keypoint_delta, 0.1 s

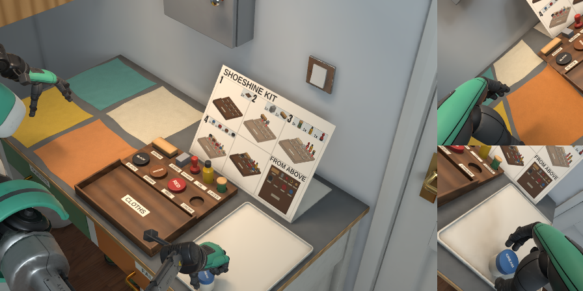R -25 1123 838, 1 100 1, 59 -1 81, 54, tips 15 12 124, 24 81 126, 7 82 125, -10 40 66, -21 39 60. L -481 959 1312, 0 100 0, -74 0 -67, 96, tips 15 12 123, 21 -106 124, 4 -106 125, -13 -107 122, -28 -104 102. Base. Camera 1172, 0 65 76, 100 -1 0

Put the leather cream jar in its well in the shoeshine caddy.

R500500500504500506496500494t500504500i500495500m500495500r500500500l500500500
